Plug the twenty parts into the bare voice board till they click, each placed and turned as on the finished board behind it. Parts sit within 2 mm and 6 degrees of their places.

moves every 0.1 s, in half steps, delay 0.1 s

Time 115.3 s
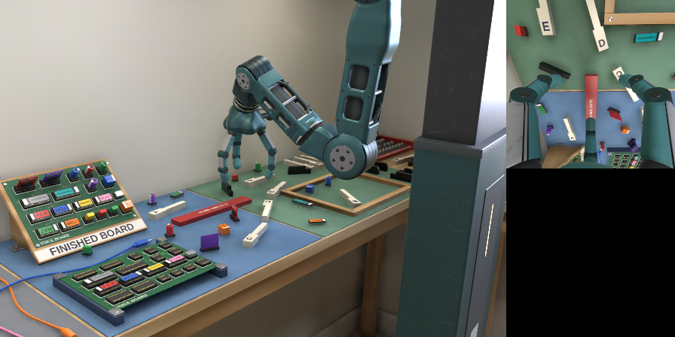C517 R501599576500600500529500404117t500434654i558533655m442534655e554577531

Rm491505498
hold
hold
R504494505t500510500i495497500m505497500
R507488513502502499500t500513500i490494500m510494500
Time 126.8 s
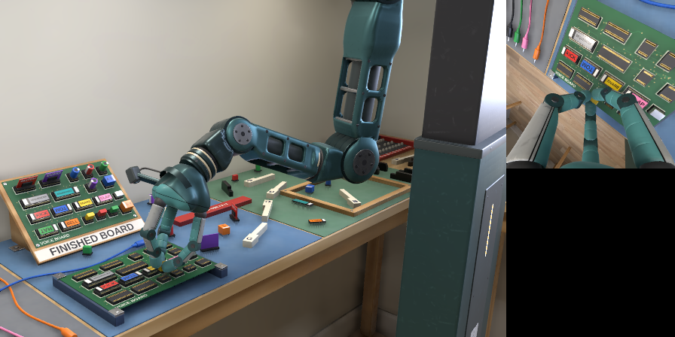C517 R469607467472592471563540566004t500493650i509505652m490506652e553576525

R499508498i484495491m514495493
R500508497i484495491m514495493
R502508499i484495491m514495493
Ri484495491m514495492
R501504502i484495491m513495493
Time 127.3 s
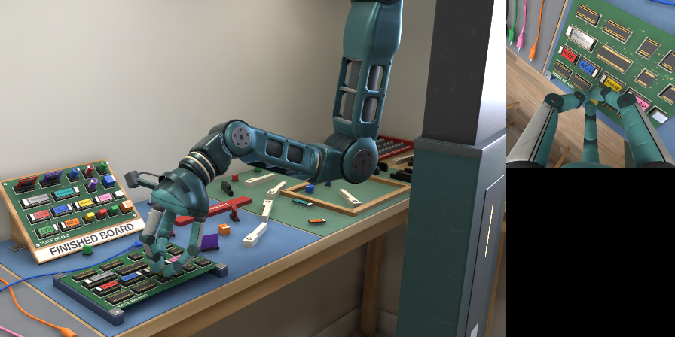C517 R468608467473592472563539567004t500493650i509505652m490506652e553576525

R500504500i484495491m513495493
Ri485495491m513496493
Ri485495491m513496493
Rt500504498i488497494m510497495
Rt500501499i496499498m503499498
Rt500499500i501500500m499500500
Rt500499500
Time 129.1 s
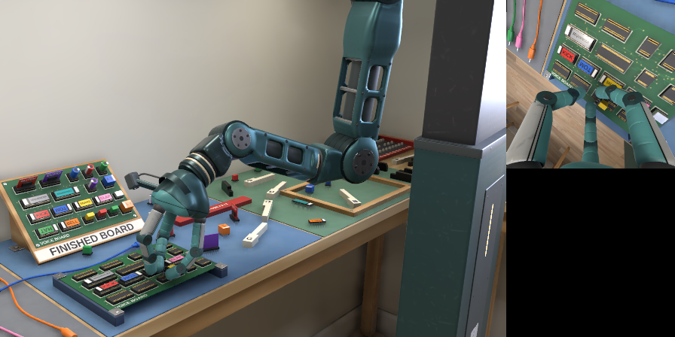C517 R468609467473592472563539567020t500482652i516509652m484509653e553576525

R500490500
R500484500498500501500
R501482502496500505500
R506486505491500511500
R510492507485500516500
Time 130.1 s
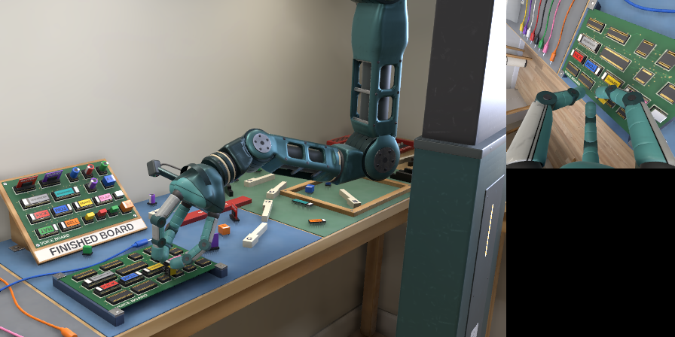C517 R471604469456579457554561558020t500482652i516509652m484509653e564577531

R510504510484500519500
R509504509486500515500
R507504507488502514500
R504504505493502510500
R502502503495500506500
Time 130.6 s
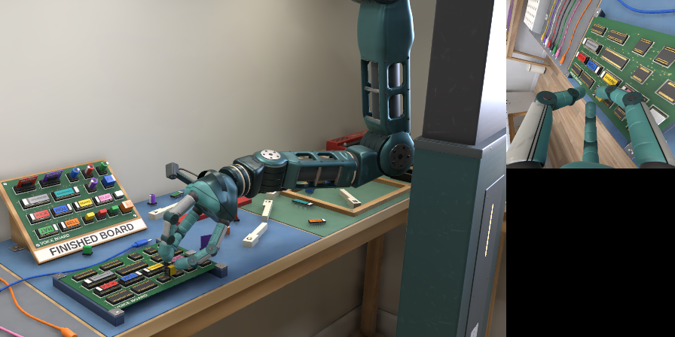C517 R473605471444565449544576548020t500482652i516509652m484509653e574575534

R500502500
R500502500498500501500
hold
hold
hold
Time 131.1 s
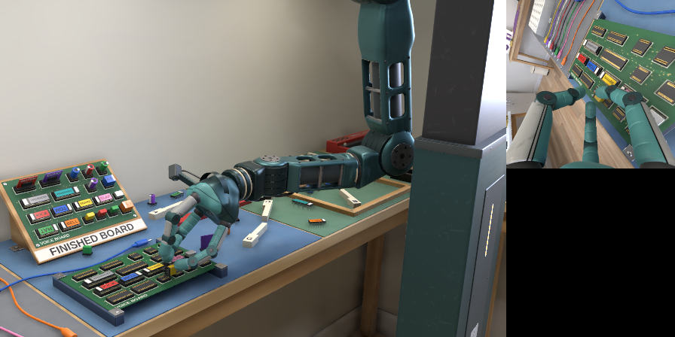C517 R473606471443564448543577547020t500482652i516509652m484509653e574575534

R502502499t500502499i498499499m504498498
R500506500500498500500t500508497i490494495m512493494
R500510500t500503499i496498498m505497498
R499512498t500508496i489494494m511494494
R499512498t500496502i505503503m493504503
R500514500500498500500i506504504m493504504
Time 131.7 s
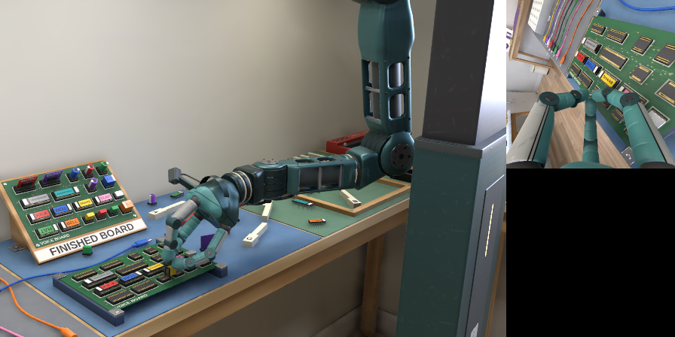C517 R473607471444563447542577547005t500489649i510506649m492505649e573575534

R500512500i507504504m491505504
R497506500
Ri501500500m499501500
R500500500m501499500
hold
hold
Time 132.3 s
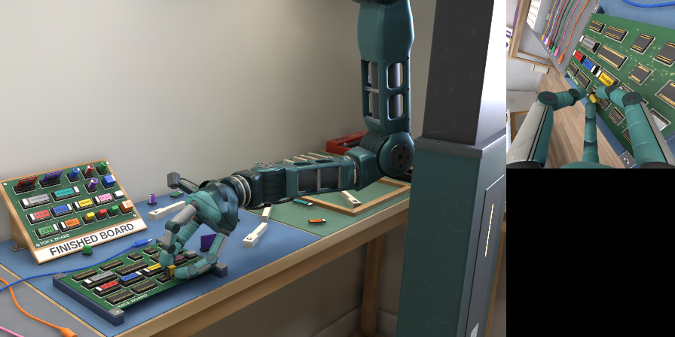C517 R473609471444564446542577548019t500483652i515509652m485509653e573576534

Rt500504500i496497500m505497500
hold
Rt500504500i496497500m505497499
Rt500501500i499499499m502499499
Rt500503498i495497497m505497497
Rt500506496i491495494m510494494
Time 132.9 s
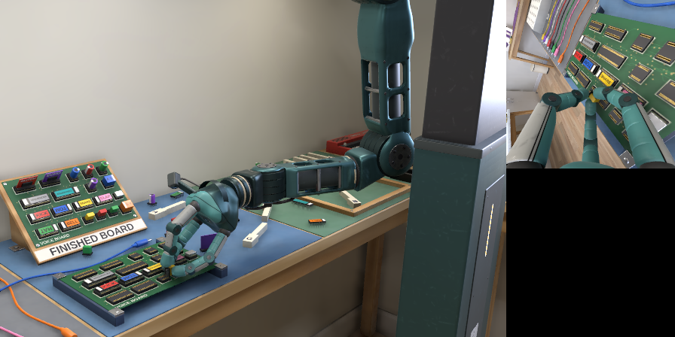C517 R473609471444564446542577548010t500487652i512507652m489506653e573576534

Rt500509495i487492492m514492492
hold
Rt500503499
Ri487493492m513493492
hold
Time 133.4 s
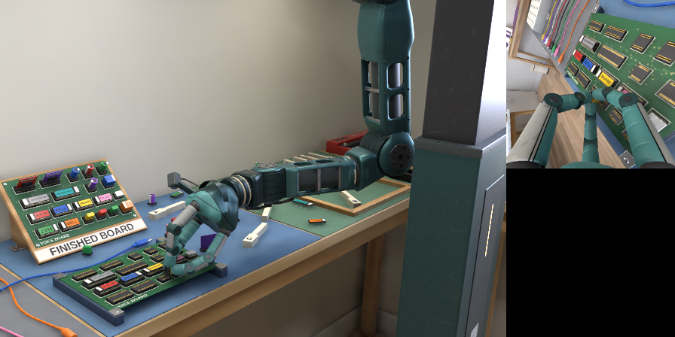C517 R473609471444564446542577548003t500494648i511506651m491505652e573576534

Rm513493492
Ri487493493m513493492
Rm513493492
Rm513493492
Ri486493492m513493492
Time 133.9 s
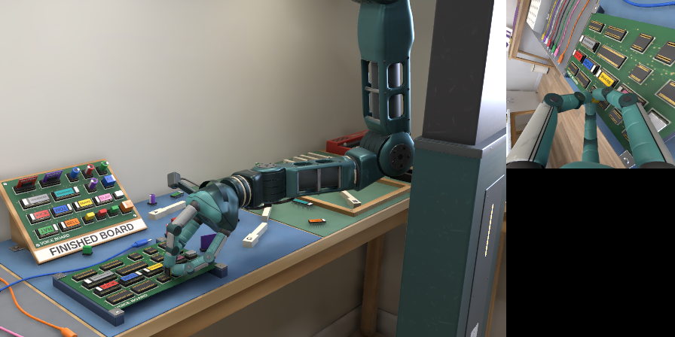C517 R473609471444564446542577548003t500494649i510506651m491505652e573576534

Ri486493492m514494492
R500496500i486494492m514494492
R500486500i486494492m514494492e500486500
R500472500i486494492m514494492e500470500
R500458500i486494492m514494492e500458500
R500448500t500501500i486494492m514494492e501456502
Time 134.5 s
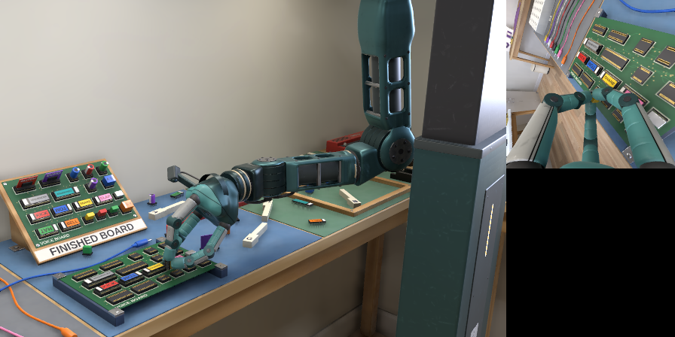C517 R473605471444564446542577548003t500494649i510506651m491505652e573573534

R500444500i486494492m514494492e503456500
R500450500i486494492m514494492e501456502
R500456500i486494492m514494492e500456500
R500460500i486494492m514495492e500456500
R500460500i486494492m514495492e500456500
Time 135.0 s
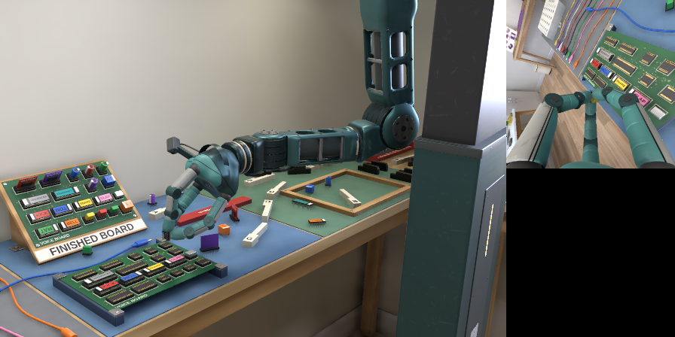C517 R473591471444564446542577548003t500494649i510506651m491505652e573559534

R500458500i486494492m515495492e500456500
R500456500i485495492m515495492e500456500
R500454500i485495492m515495492e500456500
R500456500i485495492m515495492e500456500
R500466500i485495492m515495492e500456500
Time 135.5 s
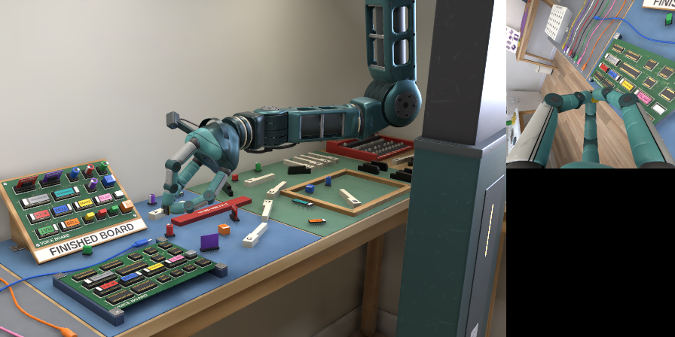C517 R473580471444564446542577548003t500494649i510506651m491505652e573548534

R500480500i485495492m515495492e499466498
Ri485495492m515495492
Ri485495492m515495492
Ri485495492m515495492
Ri485495491m515495491
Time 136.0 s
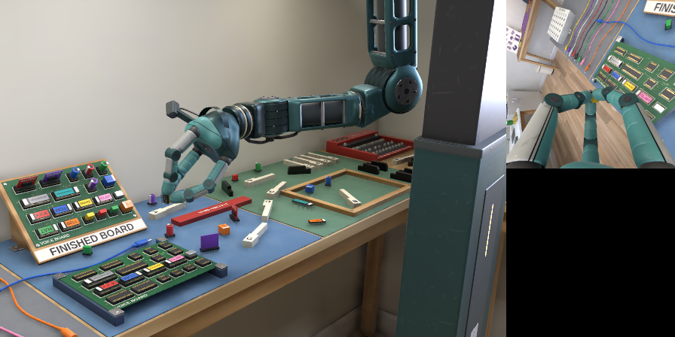C517 R473577471444564446542577548003t500494649i510506651m491505652e573544534

Ri485495491m515495491
R501498502502500499500i485495492m515496492
R505496504503500498500i486496493m515496492
R514496512508500494500i485496493m515496492
R524498522515498487500t500501500i485496492m515496492
R533502533524498478500i484495492m515496492
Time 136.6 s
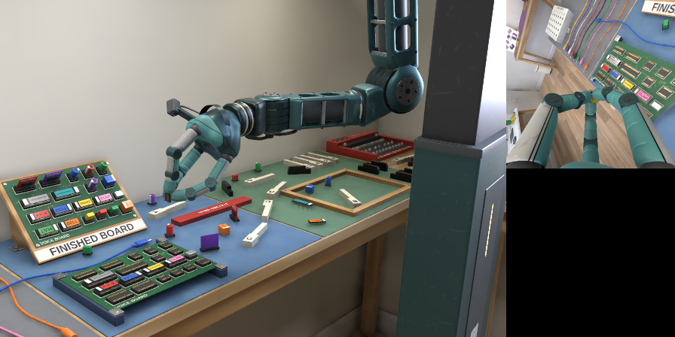C517 R475577472446567449544574551003t500494649i510506652m491505652e575543534

R537506537532500472500t500500499i484495492m515496492
R537510540535500470500i485496492m515496492
R538518542542500462500i485496492m515496492
R543526546550500454500t500500501i485496492m515496492
R543536546557500449500i485496492m515496492
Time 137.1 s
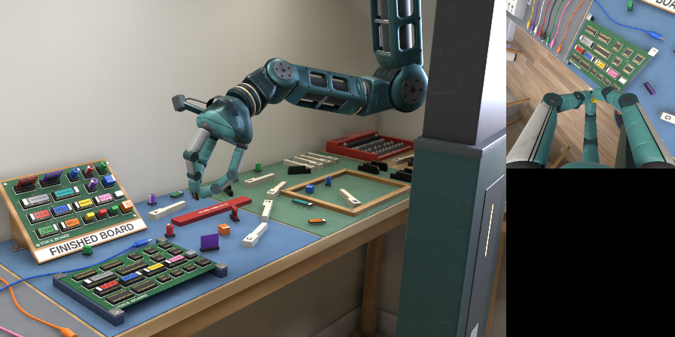C517 R484580481465588469557546568003t500493649i510506652m491505652e575543534

R540544545559500448500i485496492m515496492
R535554539557500446500i485496492m515496492
R531564532556498447500i485496492m515496492
R525572524551498451500i485496492m515496492
R516578515544498458500i485496492m515496492
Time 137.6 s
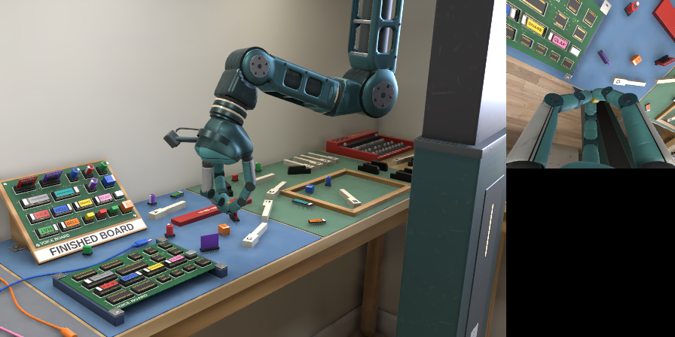C517 R495592493509598517564481575003t500493650i510506652m491505652e558545527

R509574509529498472500i485496492m515496492
R505568504512500486500i485496492m515497492
R503554500502500496500i485496492m515497492
R503538500i485496492m515497492
R500522500i485496492m515497492
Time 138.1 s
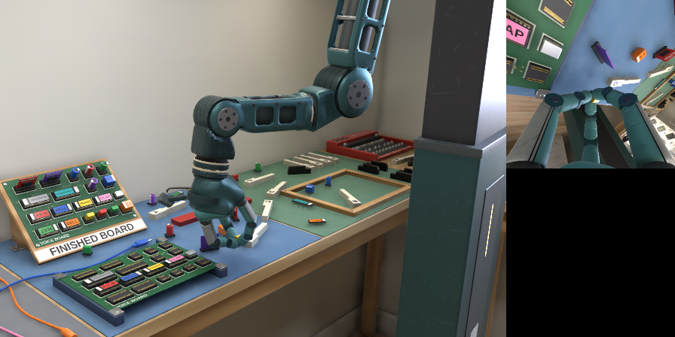C517 R498611496530587538555451567003t500493650i510506652m491505652e546543520

Ri485496492m515497492
Ri484496492m515497492
Ri484496492m515497492
R500500500i484496491m515497492
Rt500499500i484496491m515497492
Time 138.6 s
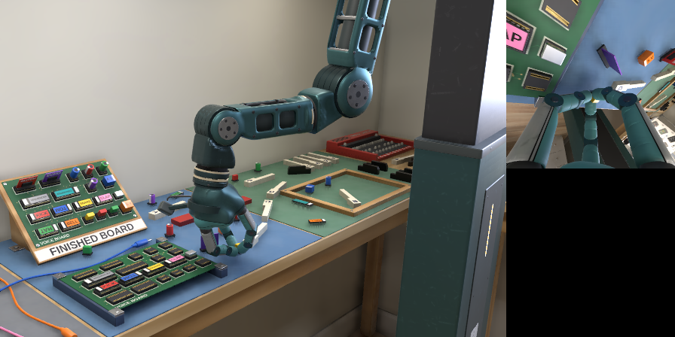C517 R498613496530588538556452568003t500493650i510506652m491505652e546543520

Ri484496491m515497492
Ri484496492m515497492
Ri485496492m515497492
R502502503498500501500i485497492m515497492
R507506510497502502500i484497492m515497492
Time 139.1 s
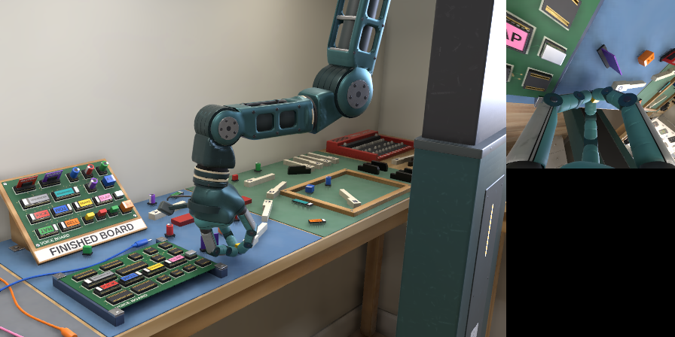C517 R498613496529588538556452568004t500492649i510506651m491505652e547543521

R508508511i484497492m515497492
R506506508i484497492m515497492
R502504503499500498500i484497492m515497492
R500504500i484497492m515497492
R497504500i484497492m516497492
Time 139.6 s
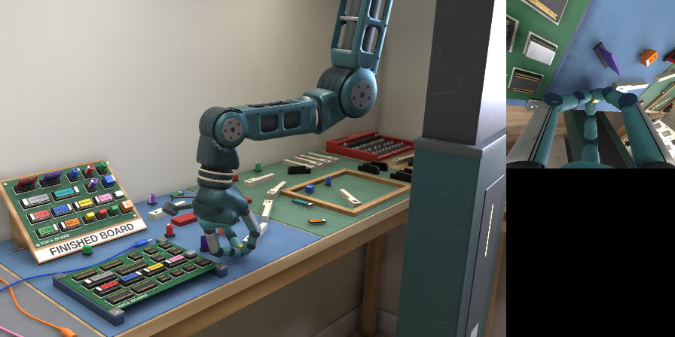C517 R499615498530588536556453568004t500492649i510506651m491505652e548544522

R497504500i484497492m516497492
Ri484497492m516497492
Ri484497492m516497492
Ri484497492m516497492
Rt500499501i484497492m516497492
Ri487496493m513496493
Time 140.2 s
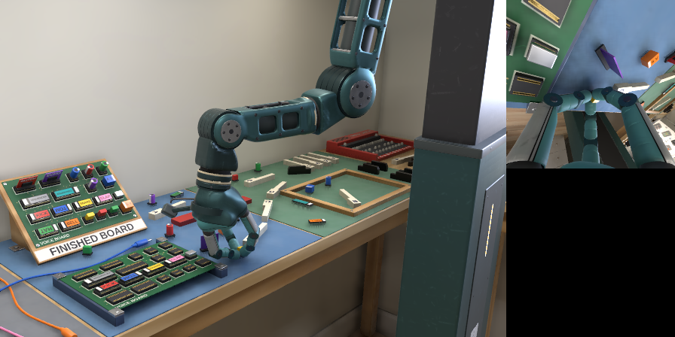C517 R499615498530588536556453568004t500492649i510506651m491505652e548544522

Ri494499497m506499497
Rt500500499i501500500m499500500
Rt500499500
Rt500498500i501501500m499501500
hold
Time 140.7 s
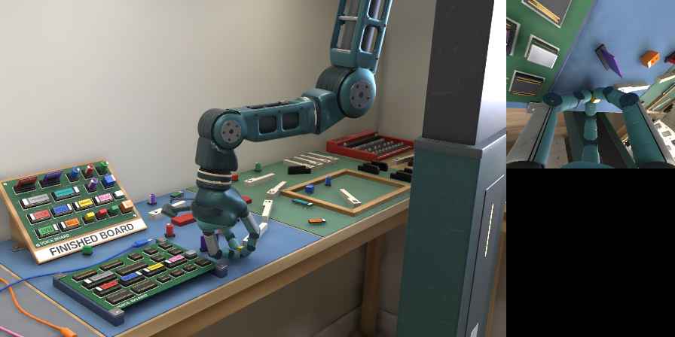C517 R499615498530588536556453568008t500491650i512507652m489506652e548544522

Rt500498500
hold
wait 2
Rt500498500i502501500m498501500
hold
Rm498501500
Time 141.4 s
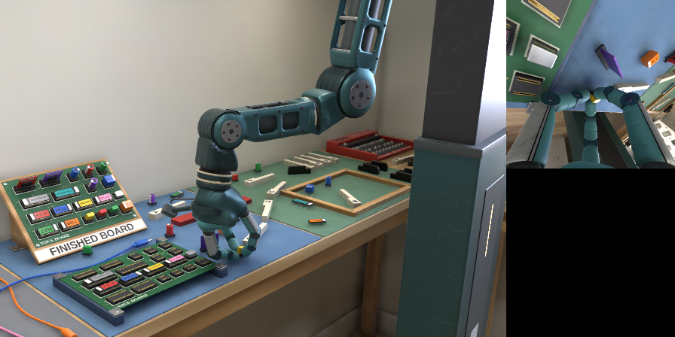C517 R499615498530588536556453568010t500489650i513507652m488507652e548544522

Rt500497501i501501500m497501500
Rt500496502i501501500
R500498500t500495502
Rt500496502
R500498500t500496502
hold
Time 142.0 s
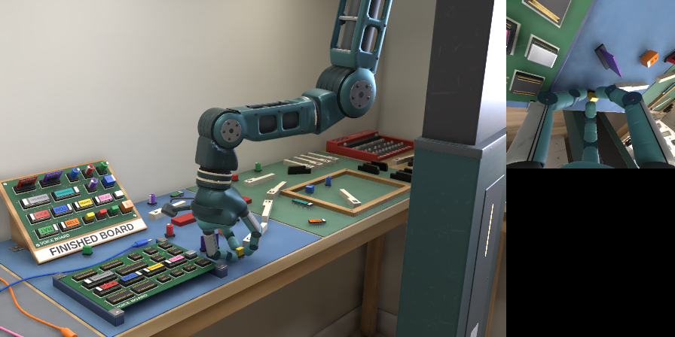C517 R499615498530588536556453568018t500484651i515509652m485509652e548544522

Rt500496501i501500500
Rt500496501
R499496498t500491502i504503501m496503501
R500486500t500488502i505503500m494503500
R500476500t500489502m495503500
R503468500498494501500t500496500
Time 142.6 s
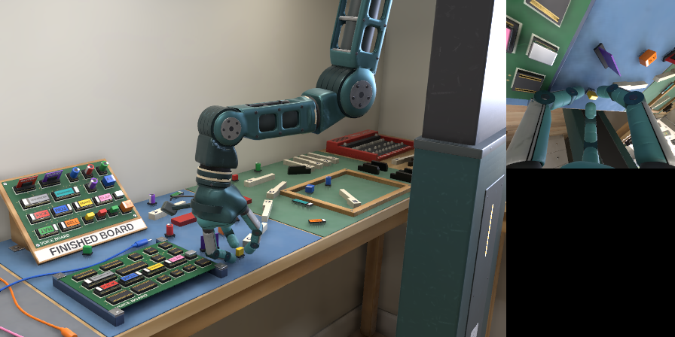C517 R499613498530589536556453568031t500474653i519511652m481511652e549544522

R503466500491482501500t500502499
R506478505478458504500t500504499
R509490509469438505500
R510498510465430506500
R508500511465430506500
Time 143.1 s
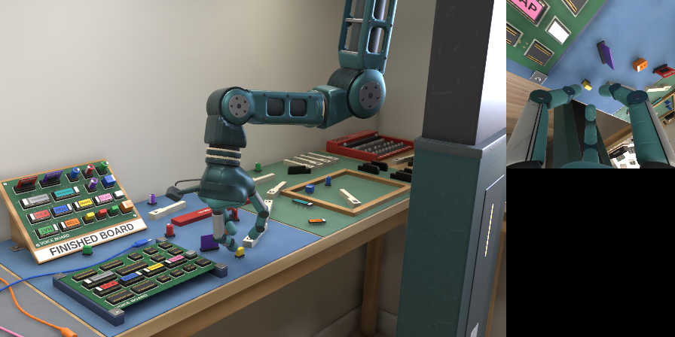C517 R500607499516595528531468589032t500475652i521512652m479512652e557545527

R507504510467432506500
R506504508470436507500
R506506508474446504500
R503506508478458504500
R502506506485470503500
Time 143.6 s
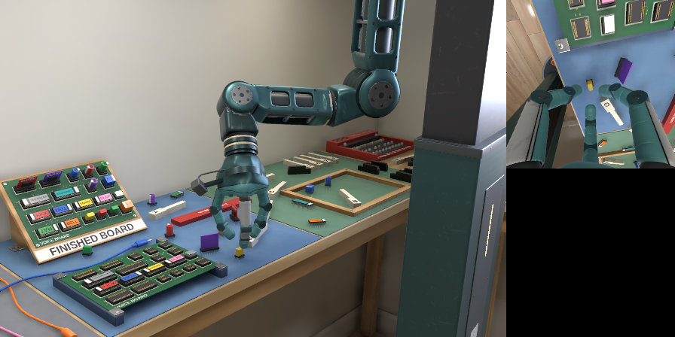C517 R502608500501600506480495598032t500475652i521512652m479512652e561545529

R502506503491480501500
R501504502
R500502500
hold
R500500500500500500500
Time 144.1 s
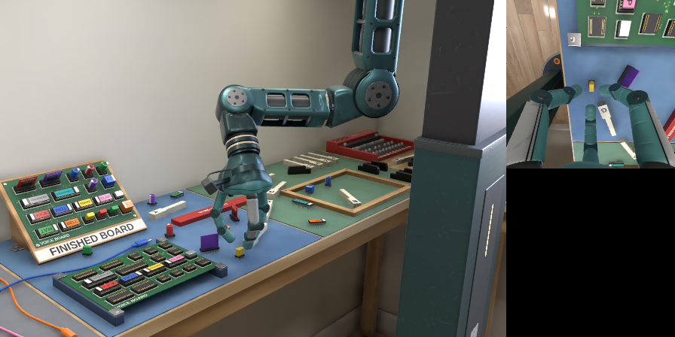C517 R502609501500600500468500595032t500475652i521512652m479512652e561545529

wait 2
R497512500t500504500i497498500m504498500
R497524500t500510500i492495500m509495500
R497526500t500512500i491495500m510494500
R497522500t500502499i499499499m502499499
Rt500504498i494496497m507496497
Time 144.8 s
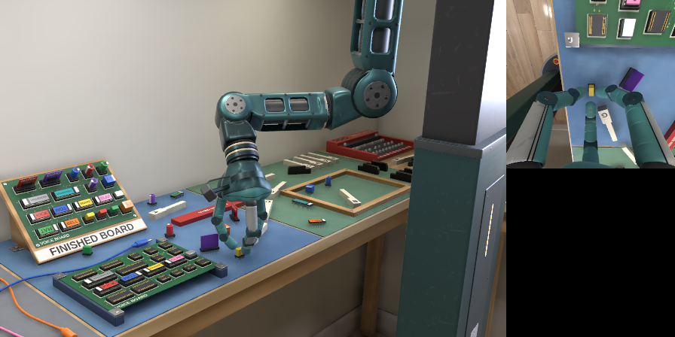C517 R501613501500600500468500595016t500484652i515508652m486508653e560545528

R500504500t500504500i497498500m504498500
Rt500503501i498499501m502499501
Rt500498501i501501501m499501501
Rt500501498i497498497m503499497
Rt500505496i492496495m507496495
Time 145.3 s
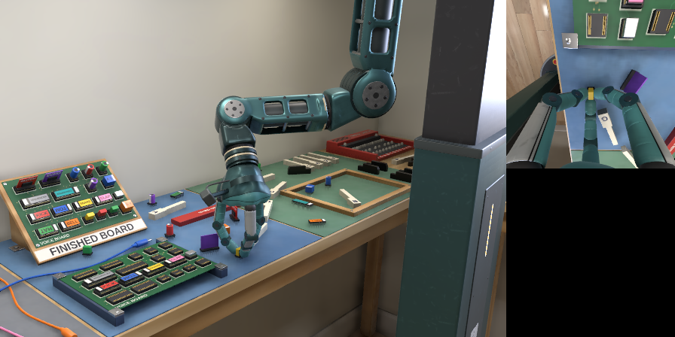C517 R501614501500600500468500595010t500486652i512507652m489506652e560545528

Rt500509496i490494495m510494495
hold
Rt500505499i495497498m503498499
R500496500
R500488500
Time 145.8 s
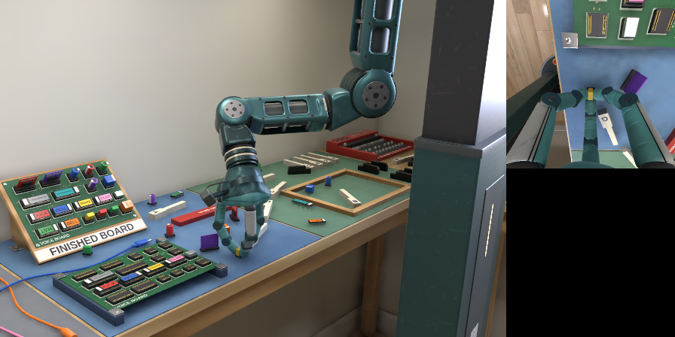C517 R501615501500600500468500595005t500488652i510506651m493504650e560545528

R500472500
R500456500
R498448497
R490448490
R463456463
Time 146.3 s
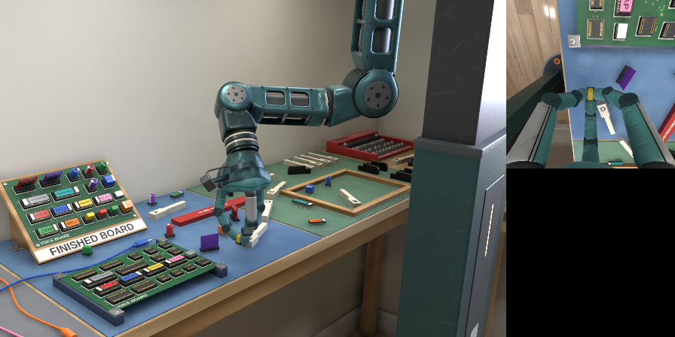C517 R501605500500600500468500595005t500488652i510506651m493504650e560545528

R435466434
R415480413
R406494405500502500500
R406506405t500506497i494496497m505497497
R416514411t500507496i493495496m506496496
